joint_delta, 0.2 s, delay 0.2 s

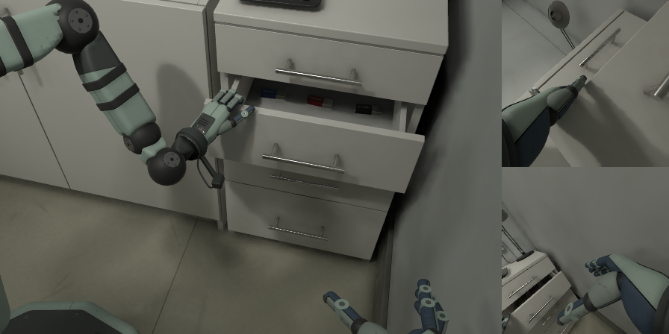R joints 145 104 56 118 41 -11 -13, 479 -327 335, 34 88 -33, 92 -39 -7, 81, tips 13 -10 103, 18 89 104, 3 90 105, -11 90 102. L joints 89 20 33 95 -29 99 -61, 602 201 86, 71 33 -62, -56 -27 -78, 0, tips 54 -81 67, 19 -71 89, 4 -71 93, -11 -66 89. Torso joints 463. Camera 249 -457 805, 33 56 -76, 86 -51 0

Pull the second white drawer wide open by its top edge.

L570428426671505545567500t500500500i501506497m500500500r500500500
